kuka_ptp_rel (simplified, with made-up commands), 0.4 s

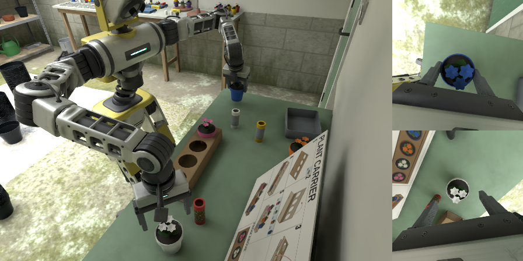R joints 105 44 -116 65 -74 81 -133, 549 -353 138, 0 0 -100, -50 -87 0, 96. L joints 95 78 -107 126 -106 95 -33, 324 373 89, -4 31 -95, 99 13 0, 71. Torso joints 385. Base. Camera 828 -569 664, -50 61 -62, 79 61 -3

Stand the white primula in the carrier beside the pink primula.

R: PTP_REL {A1 -0.13, A2 -0.03, A3 -0.01, A4 -0.10, A5 0.01, A6 -0.09, A7 -0.06}
L: PTP_REL {A1 10.04, A2 -3.70, A3 5.72, A4 2.32, A5 10.98, A6 9.68, A7 -3.00}
L: GRIP(69.0)
